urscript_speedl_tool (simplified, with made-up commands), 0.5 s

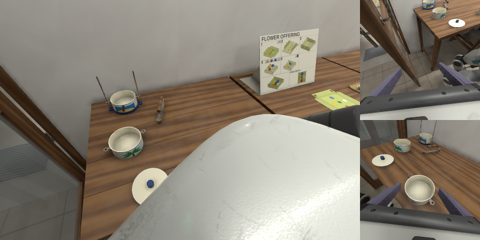R 211 416 277, -65 64 40, 53 0 85, 128. L -384 384 -243, -7 71 70, 100 0 9, 128. Base. Head -50 45. Camera 1298, 0 71 70, 100 0 0

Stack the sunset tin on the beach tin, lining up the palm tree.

right: speedl(in_tool([-0.012, 0.001, 0.042, -0.01, 0.00, 0.00]), a=5)
right: rq_move(0)
left: speedl(in_tool([0.000, 0.000, 0.000, 0.00, 0.00, 0.00]), a=5)
left: rq_move(0)
set_base([0.000, 0.000, 0.000])
set_head([0.00, 0.00])
